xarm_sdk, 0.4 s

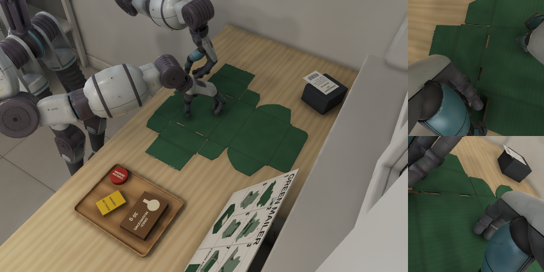R 627 54 22, 3 -2 -100, 77 63 1, 82, tips 20 5 153, 29 107 154, 6 108 154. L 531 172 78, -47 -25 -84, -65 -55 53, 20, tips 21 -38 153, 30 -79 155, 6 -79 154. Base. Camera 945 -738 928, -23 59 -78, 92 39 2
right.set_servo_cartesian([627.3, 53.6, 22.2, 179.6, 1.8, 129.4])
right.set_gripper_position(586)
right.move_thumb(20.4, 4.9, 152.8)
right.move_index(29.0, 106.7, 154.0)
right.move_middle(5.7, 108.1, 154.2)
left.set_servo_cartesian([531.5, 172.4, 77.9, 148.1, 5.6, -53.3])
left.set_gripper_position(146)
left.move_thumb(21.5, -37.7, 153.0)
left.move_index(30.1, -78.6, 154.7)
left.move_middle(5.8, -78.6, 154.3)
base.move(0.0, 0.0, 0.0)

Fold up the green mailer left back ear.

right.set_servo_cartesian([624.7, 50.8, -1.9, 179.6, 2.0, 129.4])
right.set_gripper_position(567)
right.move_thumb(21.6, 9.1, 152.9)
right.move_index(30.3, 107.9, 155.0)
right.move_middle(5.7, 107.7, 154.8)
left.set_servo_cartesian([587.6, 229.3, 104.9, 147.6, 5.9, -53.3])
left.set_gripper_position(148)
left.move_thumb(21.8, -38.0, 153.1)
left.move_index(30.2, -78.7, 154.7)
left.move_middle(5.8, -78.9, 154.6)
